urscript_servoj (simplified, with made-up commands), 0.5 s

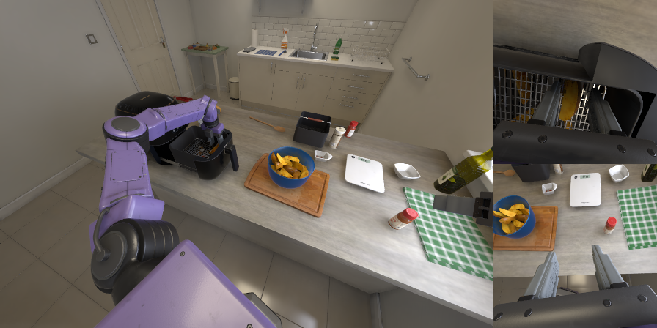R joints 106 63 108 125 58 99 12, 481 -167 371, 60 24 -76, 37 -93 0, 50. L joints 117 68 46 67 81 85 -16, 537 580 112, 10 2 -99, 27 -96 0, 41. Torso joints 827. Base. Head 38 46. Camera 113 50 644, 54 43 -72, 62 -78 0
right: servoj([1.8522, 1.1004, 1.8899, 2.1799, 1.0101, 1.7269, 0.2171])
right: rq_move(120)
left: servoj([2.0493, 1.1860, 0.8031, 1.1640, 1.4213, 1.4818, -0.2756])
left: rq_move(143)
set_torso([0.827])
set_base([0.000, 0.000, 0.0000])
set_head([0.6693, 0.8029])

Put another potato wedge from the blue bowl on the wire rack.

right: servoj([1.8521, 1.1025, 1.8907, 2.1814, 1.0110, 1.7266, 0.2169])
left: servoj([2.1221, 1.1853, 0.7926, 1.1659, 1.3859, 1.5619, -0.3066])
set_base([0.000, 0.000, 0.0003])
set_head([0.6678, 0.8029])
